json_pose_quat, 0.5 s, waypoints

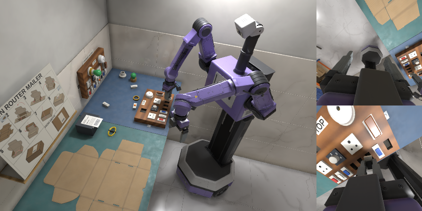R 337 -279 94, 0 0 -100, -93 -38 0, 21. L 554 141 273, 0 0 -100, 0 -100 0, 94. Base. Camera 1049 704 1162, -39 -61 -69, -87 48 7
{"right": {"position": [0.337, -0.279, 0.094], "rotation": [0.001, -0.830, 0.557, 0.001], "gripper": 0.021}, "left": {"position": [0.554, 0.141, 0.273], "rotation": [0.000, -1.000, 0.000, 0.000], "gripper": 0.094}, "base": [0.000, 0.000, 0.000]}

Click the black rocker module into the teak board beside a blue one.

{"right": {"position": [0.336, -0.280, 0.093], "rotation": [0.002, -0.926, 0.378, 0.001], "gripper": 0.000}}
